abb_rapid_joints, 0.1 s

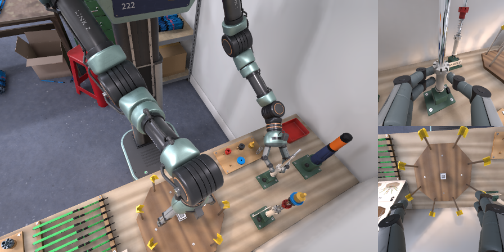R joints 41 -15 61 -11 -103 -83, 611 -110 1038, 0 0 -100, 0 100 0, 126, tips 0 -75 146, 12 74 147, -12 74 147. L joints 7 17 55 107 -33 -13, 601 304 889, 83 -39 -39, -42 -91 0, 20, tips 0 19 145, 12 -17 147, -12 -18 147. Torso joints 897. Base. Camera 709 -212 1633, -47 32 -82, 44 89 9
T_ROB_R: MoveAbsJ [41.3,-14.7,60.7,-11.3,-102.7,-82.6], vmax, fine, tool0;
T_ROB_R: g_MoveTo 126.1;
T_ROB_R: Set_thumb [0.0,-74.9,145.6];
T_ROB_R: Set_index [11.5,73.6,146.7];
T_ROB_R: Set_middle [-11.5,73.6,146.7];
T_ROB_L: MoveAbsJ [7.5,17.3,54.7,106.7,-32.6,-13.1], vmax, fine, tool0;
T_ROB_L: g_MoveTo 19.9;
T_ROB_L: Set_thumb [0.0,19.3,145.4];
T_ROB_L: Set_index [11.5,-17.5,146.8];
T_ROB_L: Set_middle [-11.5,-18.0,146.8];
Set_torso [897.2];
Set_base [0.0,0.0,0.0];

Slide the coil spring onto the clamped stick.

T_ROB_L: MoveAbsJ [7.4,17.3,54.8,106.6,-32.6,-13.0], vmax, fine, tool0;
T_ROB_L: g_MoveTo 27.1;
T_ROB_L: Set_thumb [0.0,22.5,145.3];
T_ROB_L: Set_index [11.5,-22.2,146.8];
T_ROB_L: Set_middle [-11.5,-22.2,146.8];
Set_base [-0.2,-0.2,0.0];
